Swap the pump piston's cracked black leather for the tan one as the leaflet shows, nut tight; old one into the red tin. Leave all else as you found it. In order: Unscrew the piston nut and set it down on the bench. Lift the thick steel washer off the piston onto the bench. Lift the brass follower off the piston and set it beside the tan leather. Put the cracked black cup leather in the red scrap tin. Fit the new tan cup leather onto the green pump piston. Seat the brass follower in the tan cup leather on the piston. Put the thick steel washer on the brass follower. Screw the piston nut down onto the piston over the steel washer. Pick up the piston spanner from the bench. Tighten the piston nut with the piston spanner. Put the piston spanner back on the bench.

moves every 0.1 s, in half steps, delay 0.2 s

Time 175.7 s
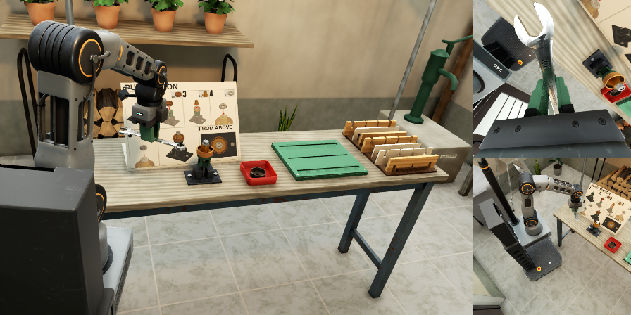C532 R458644490501600500526500597018e439561414

R403540513499398503500
R408550517498398501500
R416560524500398500500
R423568532501398502500
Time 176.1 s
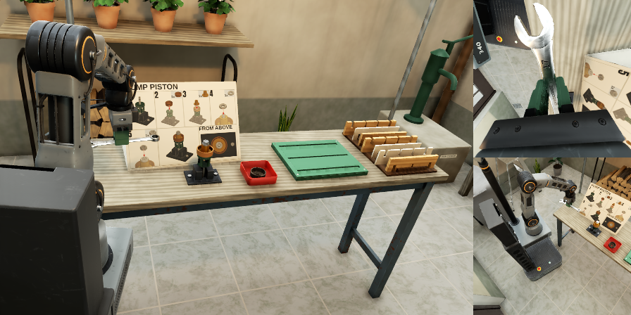C532 R435653492500600500445500584018e435562418

R434574538499398503500
R446580542498398501500
R460586548500398500500
R470588553501402502500
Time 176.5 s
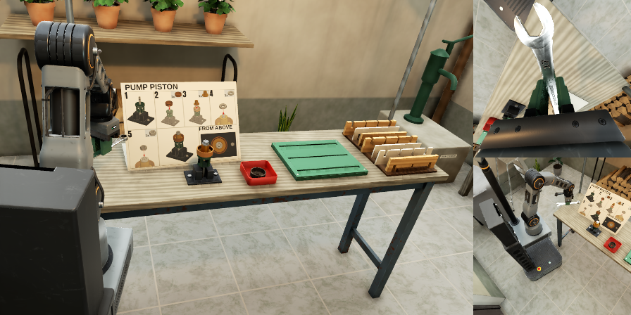C532 R420668500500600499403500524018e431567434

R481588555501412502500
R492584553501428502500
R500574548502456499500
R504560543
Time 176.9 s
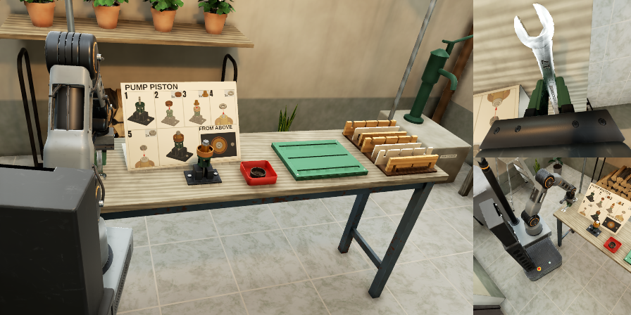C532 R416686511500600499408499461018e427577451

R505540526
R502522511501500502500
R500510500
R500508500500500500518
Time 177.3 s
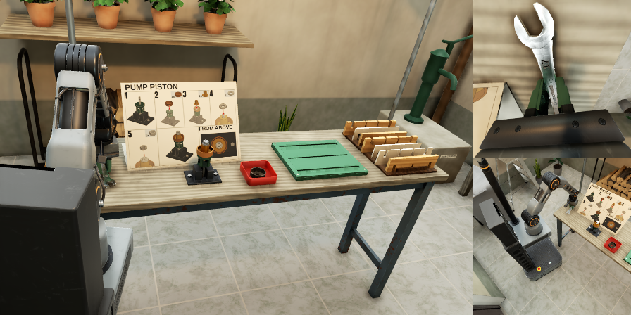C532 R417696517500600500411500454018e426584459

hold
R500502500
hold
hold
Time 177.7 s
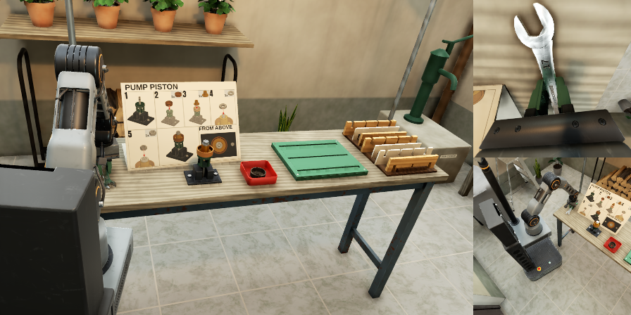C532 R417697517500600500411500454024e426585459

hold
hold
hold
R500484500
R500466500
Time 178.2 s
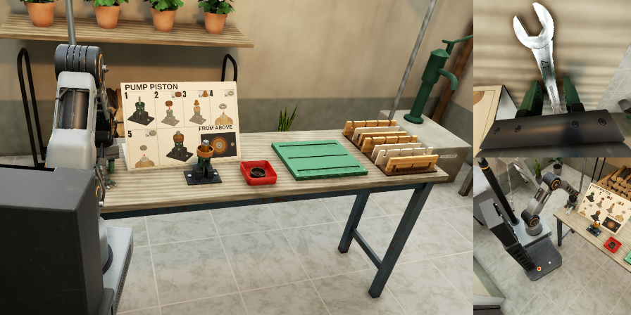C532 R417697517500600500411500454036e426585459

R500452500
R500450500500498500540
R499454498496484498540
R496460498492470496540
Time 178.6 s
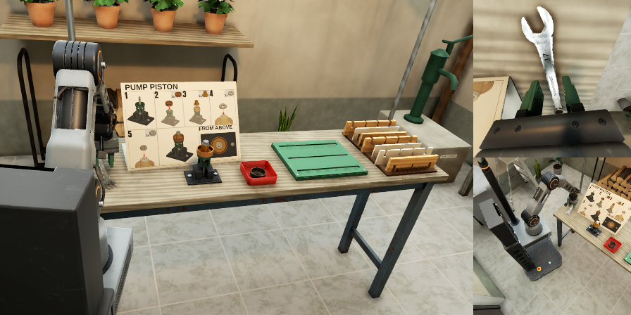C532 R417688517500600500411500454036e427580455

R491466497491464494540
R487468494491462494540
R483470492493462493536
R480472492493462493500
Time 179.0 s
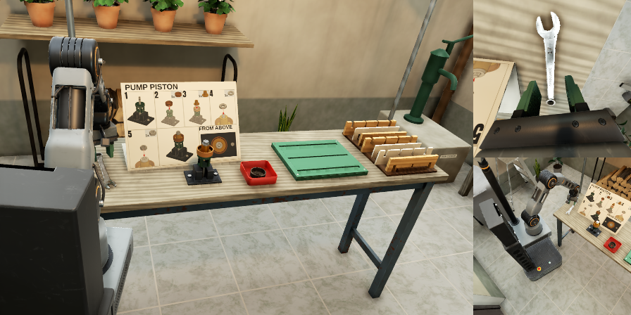C532 R415680516504600495425500434053e426578452

R477474491495462492500
R476476492495462492500
R475478490495464492500
R473480491495464492500
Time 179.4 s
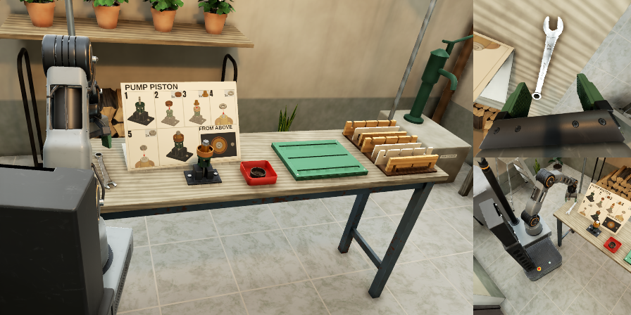C532 R410674514512599493447500415080e423577450

R472480490496462491500
R472480490497462492500
R470482491497462492500
R470484491498462489500
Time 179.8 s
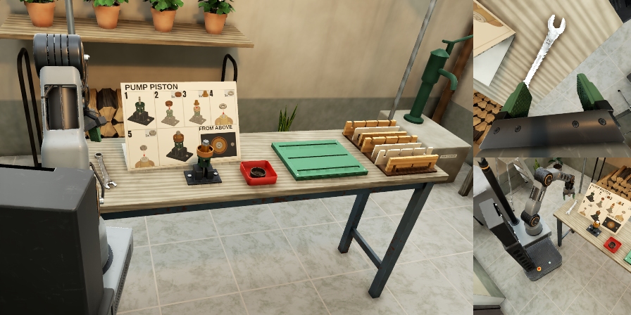C532 R404670512520598494472500404080e419576447

R471484493498462489500
R471482493499464491500
R470484491501464490500
R468484492502462492500
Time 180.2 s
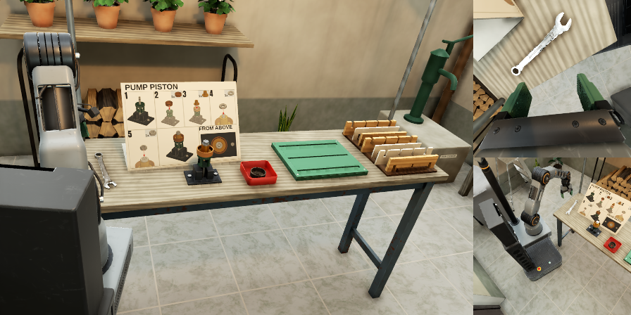C532 R399667510527596499497499400080e416575445

R468484492502462492500
R471484493503462491500
R468484492503462491500
R468482492503462491500
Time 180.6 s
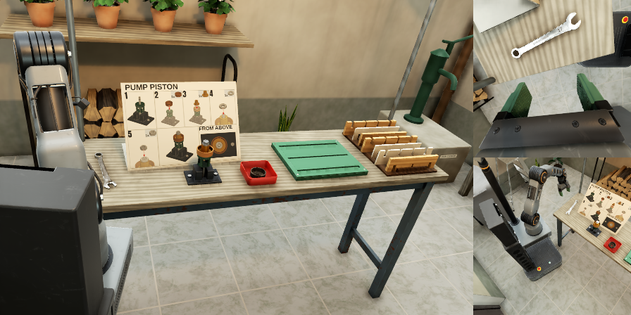C532 R391663509533594510528500404080e413574441

R470482494503464491500
R470484494504464492500
R467484493504462492500
R467482493507462493500
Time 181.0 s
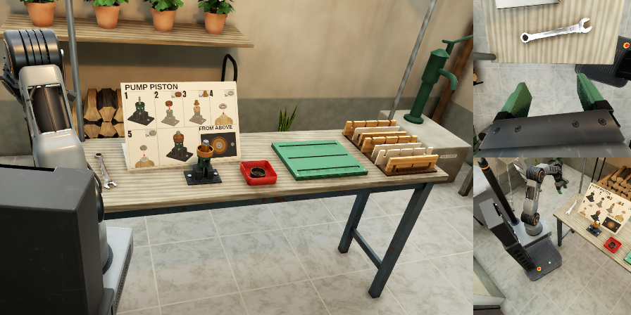C532 R385659507535591521553500415080e411572437

R468482492507462493500
R468482492507462493500
R468480495507462493500
R468480495507462496500
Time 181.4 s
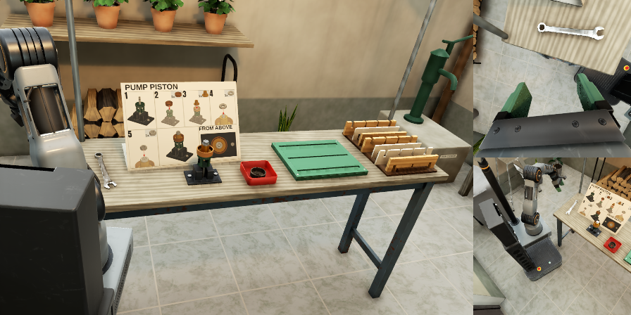C532 R378656506533588534572500431080e410571433

R467480493507464496500
R467480493509464496500
R467480493509462496500
R470476494509462496500
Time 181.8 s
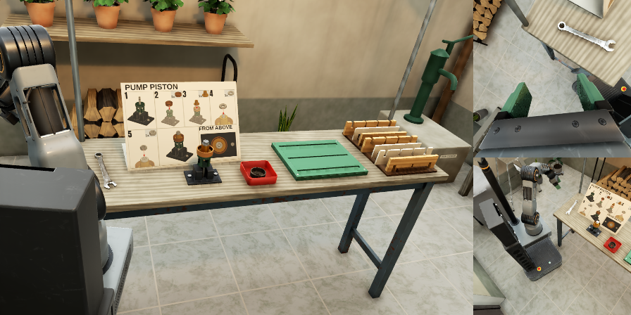C532 R370651505524584548590500456080e411569428

R470476494508462497500
R472478494509464499500
R482486495507478500500
hold
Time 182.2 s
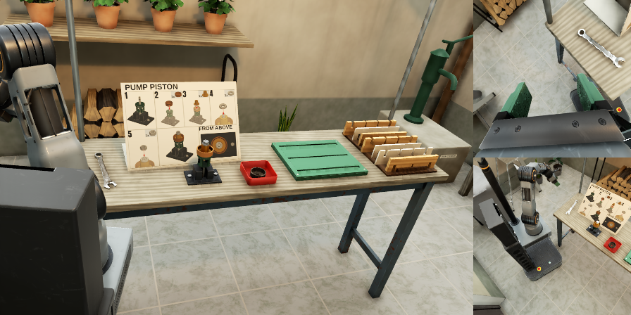C532 R365647504513581557598499479080e413567425

hold
R501500502
hold
hold
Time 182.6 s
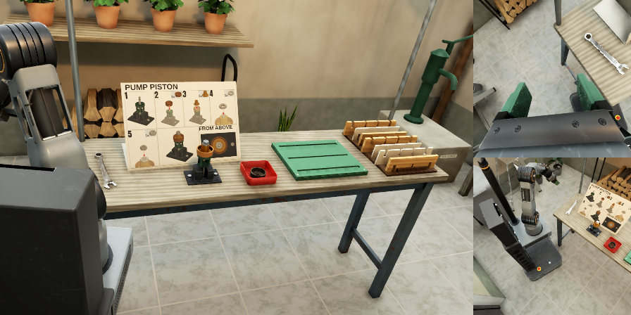C532 R363646503509579560599500485080e414566423

hold
hold
hold
hold
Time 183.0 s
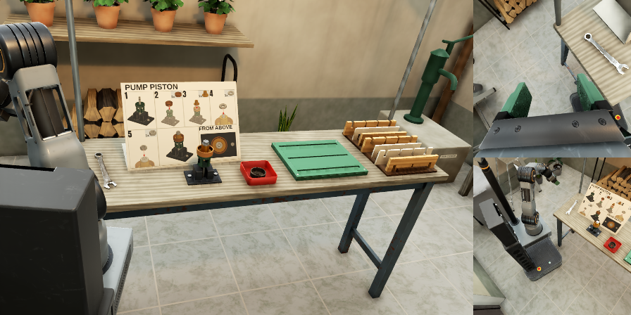C532 R363646503509579560599500485080e414566423

hold
hold
hold
hold
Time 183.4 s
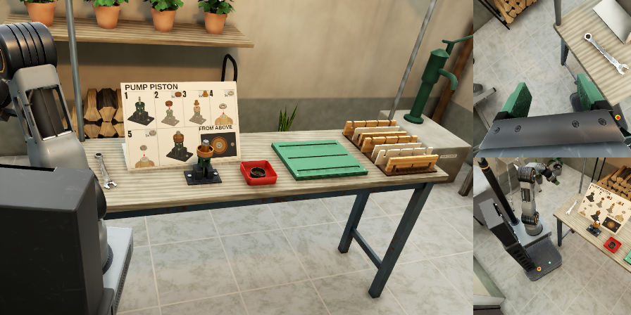C532 R363646503509579560599500485080e414566423

done
